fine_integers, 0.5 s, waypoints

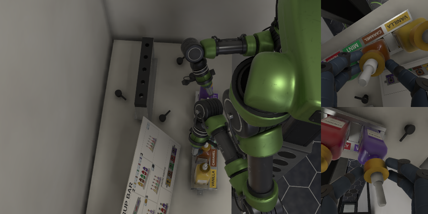R 217 -118 194, -17 -24 -96, 58 -81 10, 35, tips 0 -26 145, 12 26 147, -12 26 147. L 164 140 190, -21 -8 -97, 37 91 -16, 36, tips 0 26 146, 12 -27 147, -12 -26 147. Base. Camera 176 617 1548, 13 -39 -91, -96 -29 -1
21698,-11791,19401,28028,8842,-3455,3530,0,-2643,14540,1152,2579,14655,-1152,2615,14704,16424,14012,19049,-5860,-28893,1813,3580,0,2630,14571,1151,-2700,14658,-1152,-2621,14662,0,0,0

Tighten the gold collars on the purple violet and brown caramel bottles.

21792,-11854,19333,29940,1336,-4138,1628,0,-1083,14014,1152,1433,14344,-1151,1268,14285,16510,13890,18984,-13368,-26003,997,1633,0,1167,14080,1151,-1428,14329,-1152,-1408,14342,-16,20,1
